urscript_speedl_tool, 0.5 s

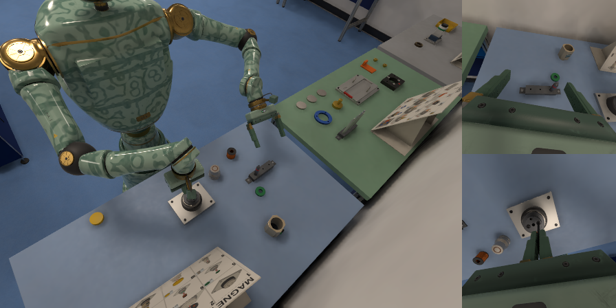R -73 731 349, 0 100 0, -84 0 -55, 4. L 223 695 558, 42 56 -71, -86 0 -51, 110. Base. Camera 855, 9 82 56, 99 -10 0

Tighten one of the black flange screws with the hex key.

speedl(in_tool([0.007, -0.010, 0.000, -0.02, 0.00, 1.96]), a=5) # right
rq_move(255) # right
speedl(in_tool([0.000, 0.000, 0.000, 0.00, 0.00, 0.00]), a=5) # left
rq_move(1) # left
set_base([0.000, 0.000, 0.000])
